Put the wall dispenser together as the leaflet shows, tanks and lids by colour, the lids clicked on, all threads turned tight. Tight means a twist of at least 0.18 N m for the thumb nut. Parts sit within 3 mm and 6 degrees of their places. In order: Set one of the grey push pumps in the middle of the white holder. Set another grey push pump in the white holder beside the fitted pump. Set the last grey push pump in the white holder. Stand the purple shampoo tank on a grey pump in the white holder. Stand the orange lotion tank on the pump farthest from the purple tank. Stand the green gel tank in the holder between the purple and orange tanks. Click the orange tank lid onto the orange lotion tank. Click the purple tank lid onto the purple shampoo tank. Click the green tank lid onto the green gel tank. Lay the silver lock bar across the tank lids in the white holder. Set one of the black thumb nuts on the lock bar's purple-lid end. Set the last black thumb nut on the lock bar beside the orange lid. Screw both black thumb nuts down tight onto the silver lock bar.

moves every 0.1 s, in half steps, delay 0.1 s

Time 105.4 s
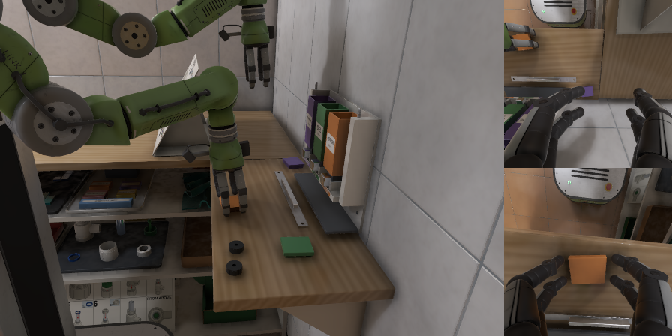C524 R489594424510599502475500597068t518458646i518542646m482542646r482458646e427532369 L503536485511599502488500599072t518575646i518487647m482487647r482570647e430508466

hold
Rt500503500i500497500m500497500r500503500
Rt500509500i500491500m500491500r500508500
Rt500502500i500497500m500497500r500503500
Rt500508499i500488499m500488499r500512499
Rt500503500i500497500m500497500r500503500
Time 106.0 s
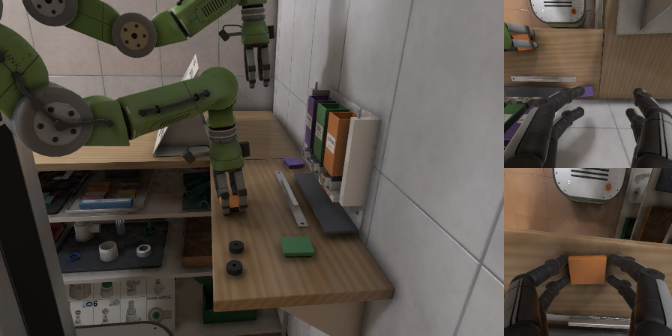C524 R489594424510599503475500597058t518463646i518537646m482537646r482463646e427532369 L503536485511599502488500599072t518575646i518487647m482487647r482570647e430508466

Rt500504500i500495500m500495500r500505500
Rt500504500i500494500m500494500r500507499
Rt500511498i500484497m500484497r500517497
Rt500517496i500475493m500475493r500526493
Rt500517496i500475493m500475493
Rt500515497i500477494m500477494r500524494
Rt500514497i500479495m500479495r500522494
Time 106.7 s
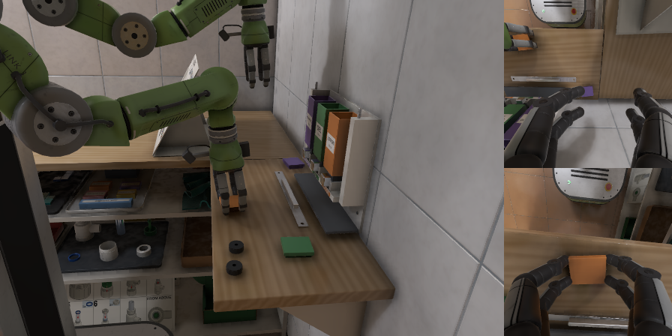C524 R489594424510599503475500597051t518466646i518533646m482533646r482467646e427532369 L503536485511599502488500599072t518575646i518487647m482487647r482570647e430508466

Rt500513497i500480495m500480495r500521495
Rt500512497i500481496m500481496r500520495
Ri500482496m500482496r500519496
Rt500512498
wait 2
R500482500
R504464499
R517442494500502500500t500511498m500483497r500518496
R531424492i500483497
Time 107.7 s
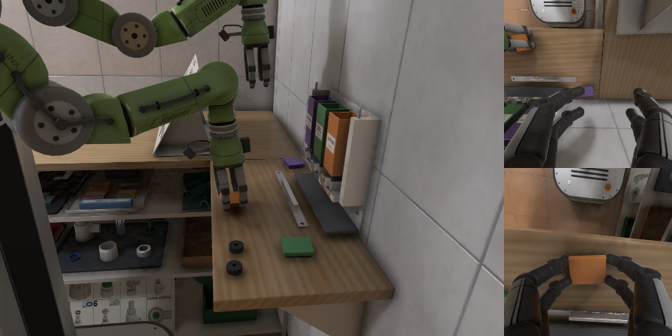C524 R489590424510599503475500597051t518466646i518533646m482533646r482467646e427531369 L503536485511599502488500599072t518575646i518487647m482487647r482570647e430508466

R546408490500504500500
R556400487500506500500i500483496
R560396488
R562396488498504500500
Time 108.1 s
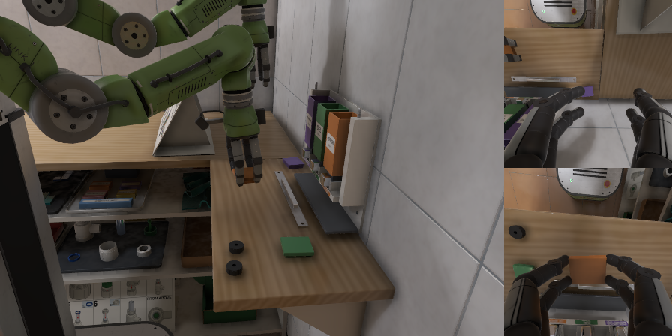C524 R498572422510599503478499598051t518466646i518533646m482533646r482467646e433527373 L503536485511599502488500599072t518575646i518487647m482487647r482570647e430508466

R564396486498506502500
R565398484498506502500
R569402485500506500500
R573406483500506498500
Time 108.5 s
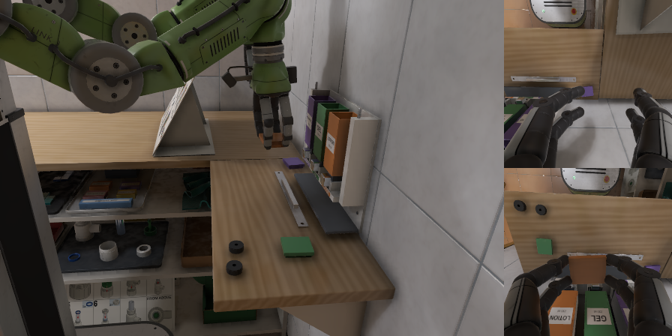C524 R512550419510600502482500598051t518466646i518533646m482533646r482467646e446516379 L503536485511599502488500599072t518575646i518487647m482487647r482570647e430508466

R581416480
R588430477498504500500
R590454476500506500500
R584478475i500484497m500484497r500517497
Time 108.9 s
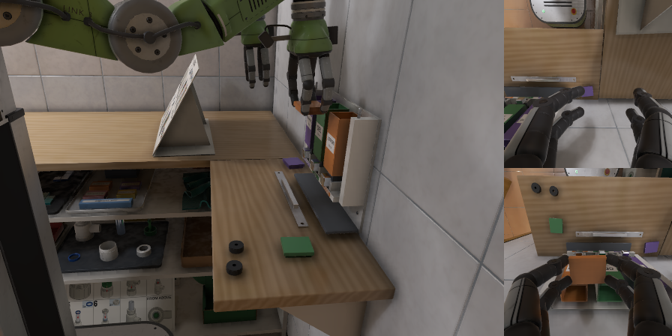C524 R532532415510600501486500599051t518466646i518533646m482533646r482467646e465500383 L503536485511599502488500599072t518575646i518487647m482487647r482570647e430508465

R563496480500502498500
R538506487
R515506494501502496500
R501502496
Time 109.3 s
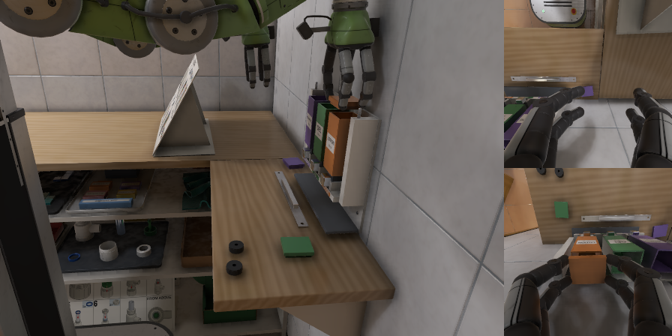C524 R545531411509600501487500599051t518466646i518533646m482533646r482467647e472498383 L504536485511599502488500599072t518575646i518487647m482487647r482570647e430508465

Re492474497
hold
Rt500510498r500516496
hold
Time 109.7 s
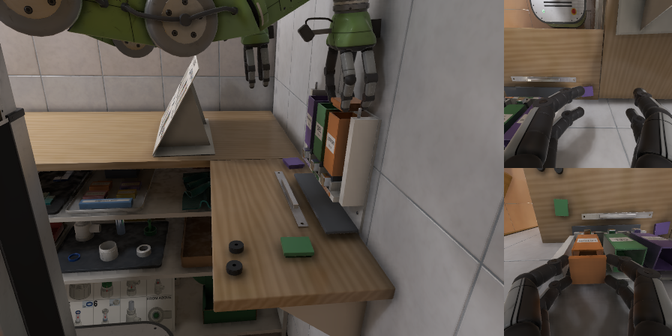C524 R544531411511599501488500599051t518466646i518533646m482533646r482467647e472498383 L503536485511599502488500599072t518575646i518487647m482487647r482570647e430508465

hold
hold
hold
hold
hold
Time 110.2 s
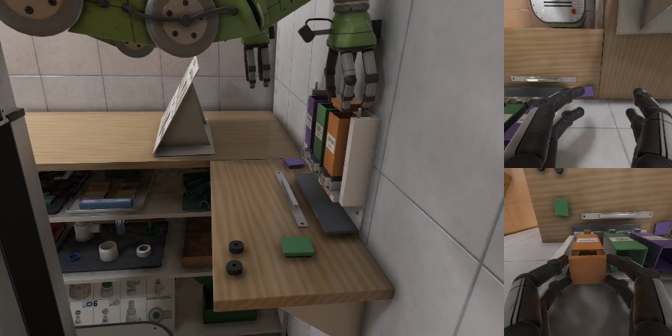C524 R544531411511599501488500599051t518466646i518533646m482533646r482467646e472499383 L503536485511599502488500599072t518575646i518487647m482487647r482570647e430508465

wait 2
R496504497500500502500
R496510497502500502500
R496510497
R496508499
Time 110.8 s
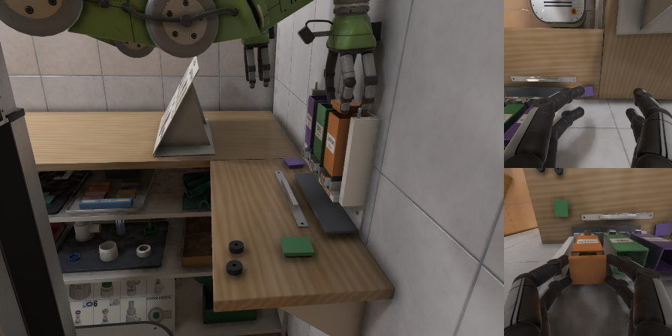C524 R544533411510600502488499599051t518466646i518533646m482533646r482467646e472499383 L503536485511599502488500599072t518575646i518487647m482487647r482570647e430508465

R496512499
R496518497
R498522498
R498520498
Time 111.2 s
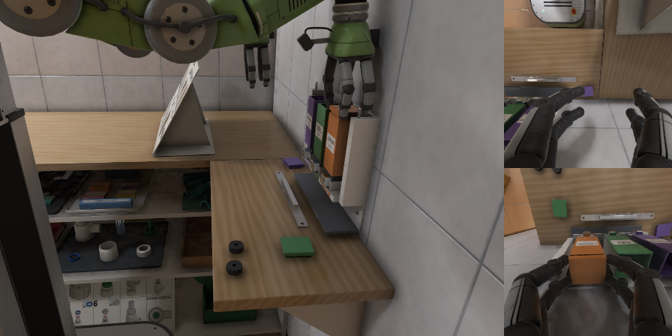C524 R544536411510600502488499599051t518466646i518533646m482533646r482467646e471501383 L503536485511599502488500599072t518575646i518487647m482487647r482570647e430508465

R496518497
hold
hold
R500500498500500500500
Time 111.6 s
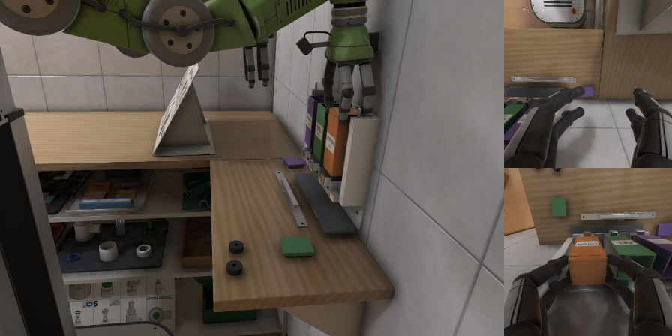C524 R544537411511599502488499599051t518466646i518533646m482533646r482467646e471502382 L503536485511599502488500599072t518575646i518487647m482487647r482570647e430508466

R500500498
Ri500483496m500483496r500517497
hold
hold
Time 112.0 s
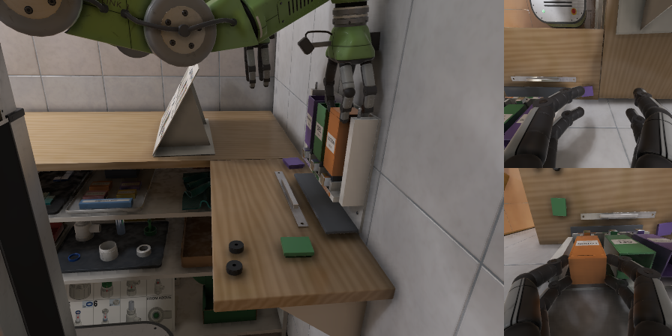C524 R545536411510599502488499599051t518466646i518533646m482533646r482467646e471502383 L504536485511599502488500599072t518575646i518487647m482487647r482570647e430508466

R498498498
hold
hold
hold
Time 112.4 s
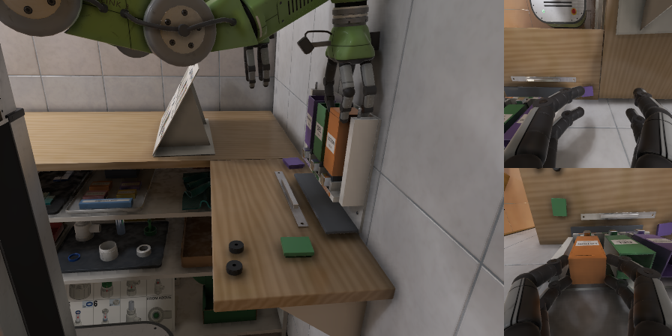C524 R545536411510599502488499599051t518466646i518533646m482533646r482466646e471502383 L503536485511599502488500599072t518575646i518487647m482487647r482570647e430508465

hold
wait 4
R496508499500500502500t500507499i500489498m500489498r500511498
R496516499t500502500i500497500m500497500r500503500
R496514499500502502500t500499500i500501500m500501500r500499500
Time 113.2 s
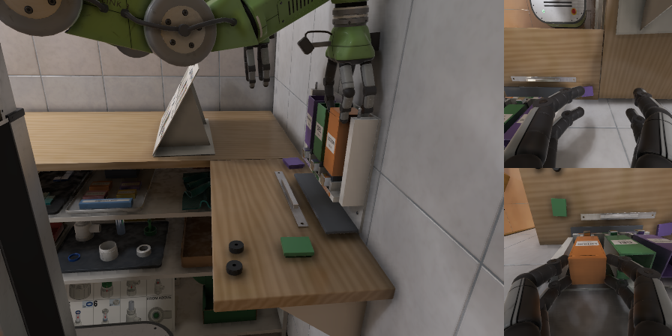C524 R544537411510599502488499599052t518466646i518533646m482534646r482466646e471502383 L503536485511599502488500599072t518575646i518487647m482487647r482570647e430508465

Rt500498500i500501500m500501500r500499500
Rt500498500i500502500m500502500r500498500
R499508496t500498500i500502500r500497500
Rm500501500r500496501
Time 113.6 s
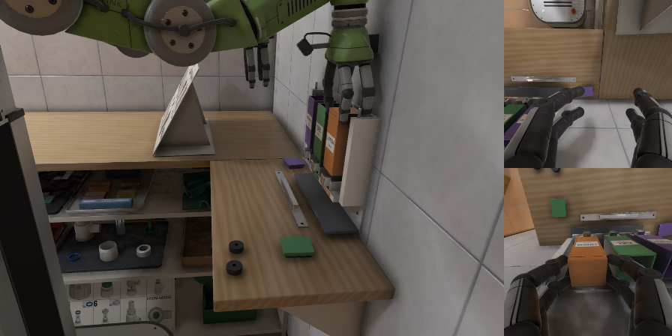C524 R544537412510600501489500599056t518463646i518536646m482536646r482466646e471502383 L503536485511599502488500599072t518575646i518487647m482487647r482570647e430508466

Rm500501500
Rr500495501
Rr500494501
R499504496502500502500
Rr500493501
Rr500493501
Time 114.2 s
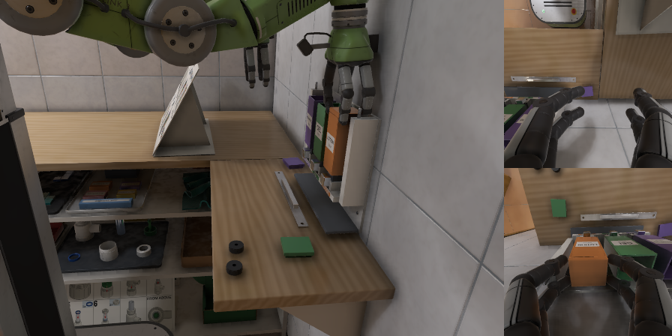C524 R544537412510600501488500599058t518463646i518536646m482537646r482465646e471502383 L503536485511599502488500599072t518575646i518487647m482487647r482570647e430508466

R497502494r500492501 L500502498t500490501i500481501m500481501r500497500
R495488493 L510520499500498500500t500479501i500471500m500471500r500492500
R485474488r500492501e504494499 L524542499500496500500t500476501r500488500e514514502
R461474475r500493501 L538566501500492500500t500479500r500489500e522520503
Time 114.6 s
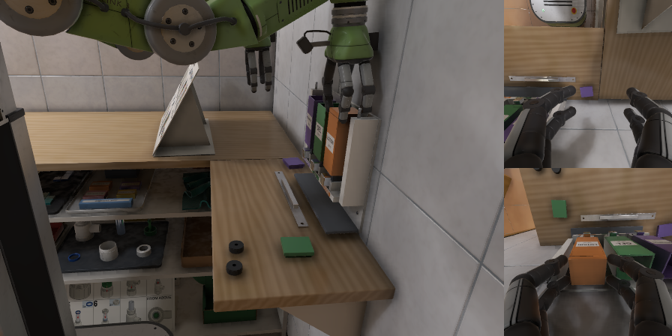C524 R544536411509600501488500599058t518463646i518536646m482537646r482462647e471501383 L505540485510599501487500599076t518560647i518468648m482468648r482565647e431510466

R435486457 L548586502500492500500t500490500r500489500
R421514427 L552596503500492498500t500493500r500488500
R428530404i500501500r500496500 L554598501503490496500t500496500r500488500
R441542393500500502500r500503499 L556600501503490496500r500489500
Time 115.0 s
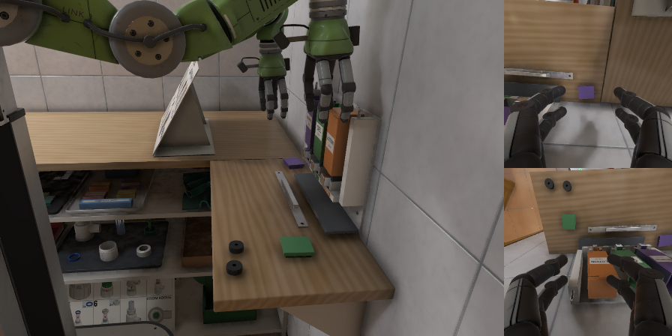C524 R529536398510599502488499599058t518463646i518537646m482537646r482458648e457507374 L517561486509600502480500598070t518544647i518458647m482458647r482549647e439517467

R454548391 L558600504501492496500t500496499i500507499m500507499r500495500
R462554394r500504499 L554594505501492496500t500499500i500499500m500501500r500499500
R465552401498500502500 L546582506503492496500i500499500m500499500r500498500
R468542419 L530562504
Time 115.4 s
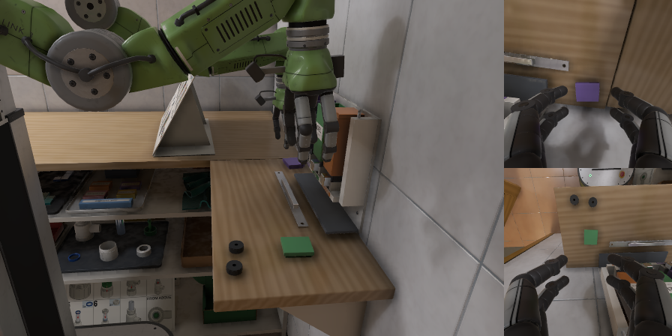C524 R522545378510599502488499599059t518463646i518537646m482537646r482462647e447514366 L528579487509600502475500597065t518542647i518461647m482461646r482544647e446518468

R476528440 L514540502501498496500
R484514468 L502520500
L498506500500498498500
L498500500
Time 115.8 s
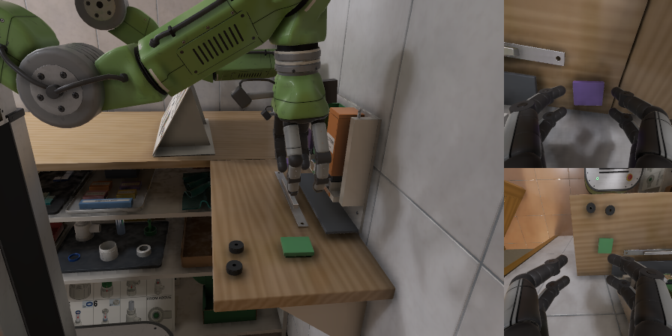C524 R518550368510600502488499599059t518463646i518537646m482537646r482462646e441518362 L531587487510599503474500596068t518542647i518459647m482458646r482542647e449518469

hold
hold
hold
R498500500
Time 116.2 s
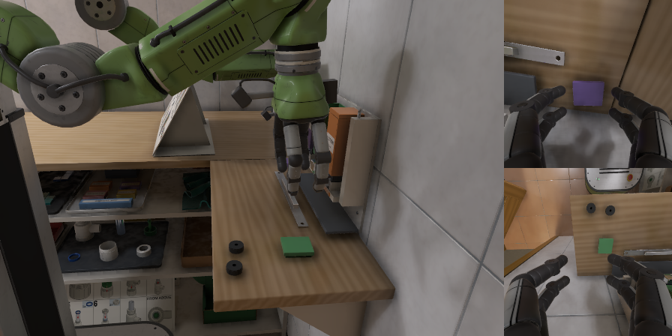C524 R518551368509600502488500599059t518463646i518537646m482537646r482462646e441518362 L531587487510599503473500596068t518542647i518459647m482458646r482542647e449518469

R498500500
hold
hold
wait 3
R498498500 L500516500
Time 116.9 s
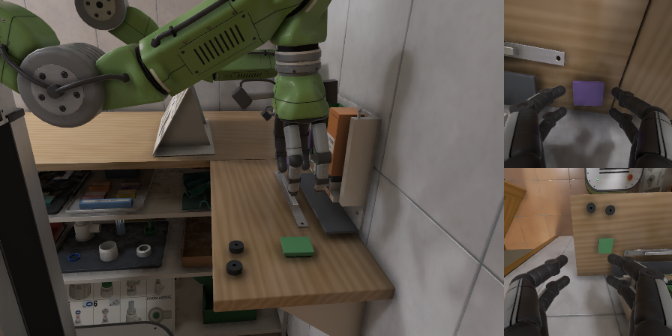C524 R518551368509600502488500599059t518463646i518537646m482537646r482462646e441518362 L531587487510599503473500596068t518542647i518459647m482458646r482542647e449518469

L500532500
L498532500
L498524500
L498512500
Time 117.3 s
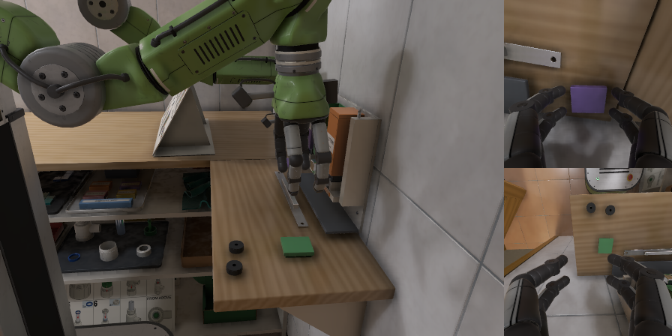C524 R518551368509600502488500599059t518463646i518537646m482537646r482462646e441518362 L531593487510599502473500596068t518542647i518459647m482458646r482542647e450519469

hold
hold
hold
Lt500497500i500503500m500503500r500497500
L498498500500502500500t500492500i500505500m500508500r500492500
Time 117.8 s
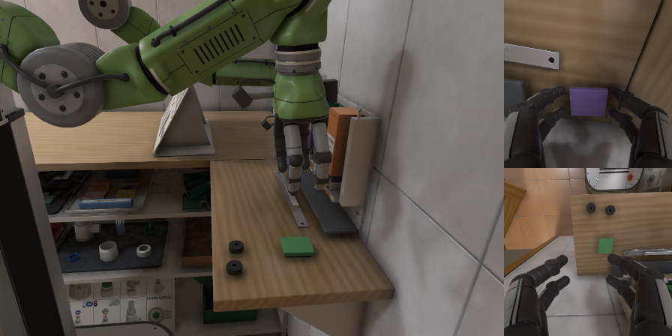C524 R518551368509600502488500599059t518463646i518537646m482537646r482462646e441518362 L531594487510599503473500596068t518542647i518459647m482458646r482542647e450519469

Lt500490500m500506500r500490500
Lt500495500i500505500m500505500r500495500
Lt500496500i500505500m500505500r500495500
Lt500499500i500501500m500501500r500499500
